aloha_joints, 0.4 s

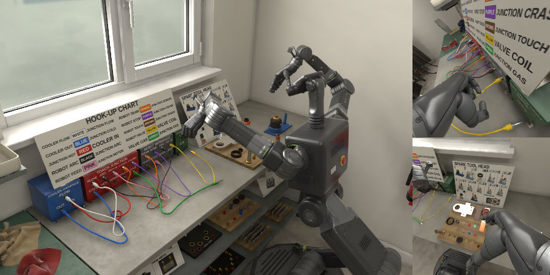R joints 143 72 -88 101 -58 95 -121, 395 -281 332, -27 55 -79, 94 -3 -34, 96, tips 15 -12 123, 21 106 124, 4 106 125, -13 107 122, -28 104 102. L joints 126 15 -118 72 -93 99 -40, 632 179 137, 22 -1 -98, -4 -100 0, 9, tips 17 -30 107, 18 -64 108, 6 -43 74, -10 -40 66, -21 -39 59. Torso joints 170. Base. Camera -438 1335 974, 56 -68 -47, -76 -65 2
[2.199, 0.258, -2.057, 1.255, -1.629, 1.732, -0.693, 0.09, 0.017, -0.030, 0.107, 0.018, -0.064, 0.108, 0.006, -0.043, 0.074, -0.010, -0.040, 0.066, -0.021, -0.039, 0.059, 2.504, 1.253, -1.542, 1.766, -1.013, 1.661, -2.115, 1.00, 0.015, -0.012, 0.123, 0.021, 0.106, 0.124, 0.004, 0.106, 0.125, -0.013, 0.107, 0.122, -0.028, 0.104, 0.102, 0.170, 0.000, 0.000, 0.000]

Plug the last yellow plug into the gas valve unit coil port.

[2.202, 0.171, -2.038, 1.302, -1.594, 1.736, -0.615, 0.09, 0.017, -0.030, 0.107, 0.017, -0.064, 0.108, 0.006, -0.044, 0.074, -0.010, -0.040, 0.066, -0.022, -0.039, 0.059, 2.510, 1.249, -1.539, 1.763, -1.011, 1.665, -2.110, 1.00, 0.015, -0.012, 0.123, 0.021, 0.106, 0.124, 0.004, 0.106, 0.125, -0.013, 0.107, 0.122, -0.028, 0.104, 0.102, 0.168, 0.000, 0.000, 0.000]
